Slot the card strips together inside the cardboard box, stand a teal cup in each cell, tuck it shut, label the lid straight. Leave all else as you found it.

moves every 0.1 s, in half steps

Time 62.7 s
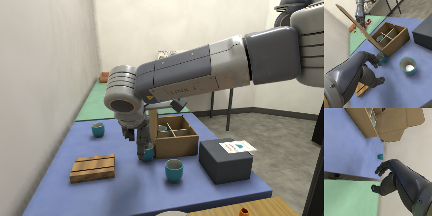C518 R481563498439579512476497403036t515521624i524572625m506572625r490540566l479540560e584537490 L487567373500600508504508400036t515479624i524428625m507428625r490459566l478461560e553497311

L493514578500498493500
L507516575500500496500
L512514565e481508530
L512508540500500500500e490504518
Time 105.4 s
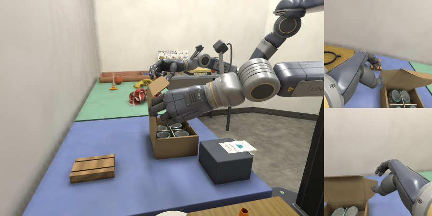C518 R496534458455561435412457521036t515521625i524572625m506573625r490541566l479539559e607543520 L502540377458557571588507546036t515479624i523428625m506427626r490460566l478461560e625516342

R474514520482488469500
R475514517482488469500
R477514516483490471500
R481516511485492474500
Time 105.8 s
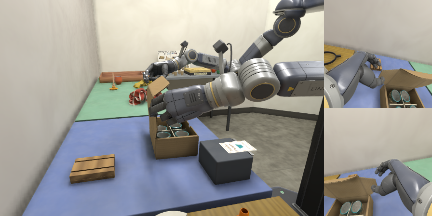C518 R490538461475560424403481517036t515521625i524572625m506573625r490541566l479539559e598534526 L502541377458557571588507546036t515479624i523428625m506427626r490460566l478461560e625516342

R485514506486494480500
R489512504489494485500
R494510501495496491500
hold
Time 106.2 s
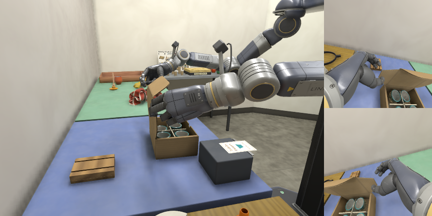C518 R488541462485557419401494514036t515521625i524572625m506573625r490541566l479539559e594531525 L502541377458557571588507546036t515479624i523428625m506427626r490460566l478461560e625516342

hold
hold
hold
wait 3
R499500491t500506500i500496500m500495500 L497502506501498497500t500497500i500504500m500506499
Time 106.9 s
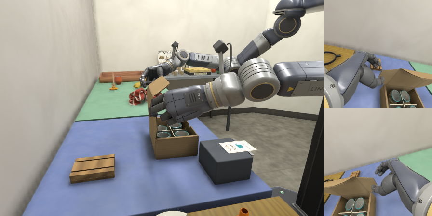C518 R488541462485557419401494514036t515521625i524572625m506573625r490541566l479539559e594531525 L502541377458557571588507546036t515479624i523428625m506427626r490460566l478461560e625516342

R495506484501502497500 L490508511
R492512475500502496500t500506500i500496500m500495500 L483514519501500497500t500497500i500504500m500505500
R492518467501500497500t500505500i500496500m500495500 L481518527501500497500t500497500i500504500m500504500
R493520469t500505500i500496500m500495500 L484518528t500497500i500504500m500504500
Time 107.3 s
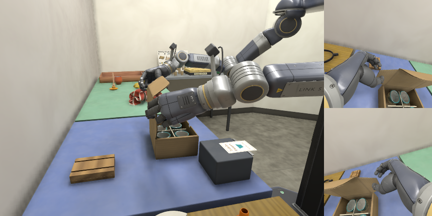C518 R486544457486557419401496514024t515528625i524567625m506567625r490541566l479539559e592530522 L499544381460557571588504547027t515476624i523433625m506434625r490460566l478461560e621516345

R496516474t500505500i500496500m500495500 L488516523t500497500i500504500m500505500e480498517
R501510481t500505500i500496500m500495500 L495510515t500497500i500505500m500504500
R502504492t500505500i500496500m500495500 L501504509t500497500i500504500m500505500
Rt500505500i500495500m500495500 Lt500497500i500505500m500505500
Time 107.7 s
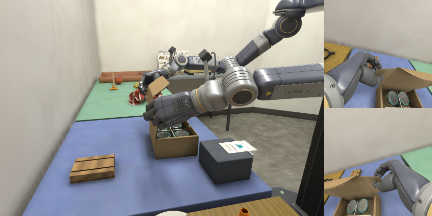C518 R485546453486557419401496514012t515534625i524562625m506560625r490541566l479539559e591530520 L497547385459557571588504547018t516472624i523438625m506439625r490460566l478461560e619516347

Rt500505500i500495500m500495500 L503498501t499496500i500505500m500505500
R502498499t500505500i500495500m500495500 Li500505500m500505500
Rt500506500i500495500m500495500 Lt500496500i500505500m500505500
Rt500501500i500495500m500499500 Lt500496500i500505500m500505500
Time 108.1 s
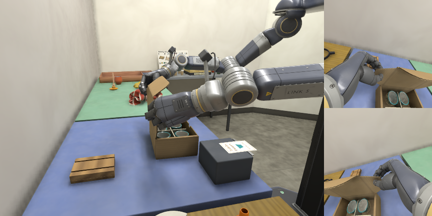C518 R485546453486557419401496514002t515538625i524556625m506555626r490541566l479539559e591530520 L497547385459557571588504547008t515468624i524444625m506445625r490460566l478461560e618516347

Rt500500499i500495500m500500499 Lt500496500i500505500m500504500
Rt500506498i500499499m500496498 Lt500496501i500504500m500500499
Rt501513496i499497498m500493497r500500498l500500498 Lt500496501m500499500
Rt502519493i498495497m500491496r500500497l501500497 Lt500496499i499502499m500504499r500500499l500500499
